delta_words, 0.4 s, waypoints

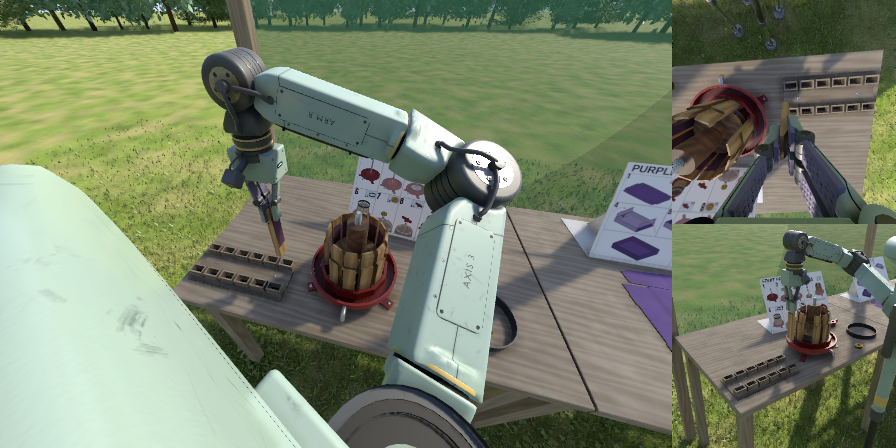R -139 319 368, 0 100 0, -95 0 32, 7. Base. Camera 1352, 0 69 72, 100 0 0

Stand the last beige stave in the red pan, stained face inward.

R right 86 down 23 near 7 ccw 26 close 7 B500500500
